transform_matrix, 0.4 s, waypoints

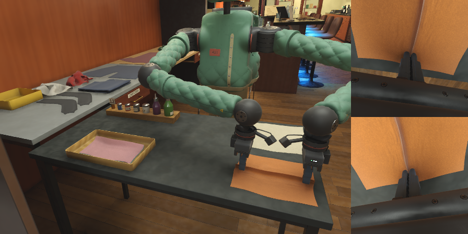R 830 210 14, 0 -1 -100, 100 -7 0, 2. L 841 413 14, 0 0 -100, -100 6 0, 2. Base. Camera 1555 257 525, -85 -34 -41, -36 93 -5
right matrix: 0.070 0.998 -0.003 0.830 0.997 -0.070 -0.009 0.210 -0.009 -0.003 -1.000 0.014; gripper: 0.002
left matrix: -0.064 -0.998 -0.003 0.841 -0.998 0.064 -0.004 0.413 0.004 0.002 -1.000 0.014; gripper: 0.002
base: 0.000 0.000 0.000

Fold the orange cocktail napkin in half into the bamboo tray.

right matrix: 0.070 0.998 -0.003 0.829 0.998 -0.070 -0.009 0.210 -0.009 -0.003 -1.000 0.046; gripper: 0.000
left matrix: -0.064 -0.998 -0.003 0.841 -0.998 0.064 -0.004 0.412 0.004 0.003 -1.000 0.046; gripper: 0.000
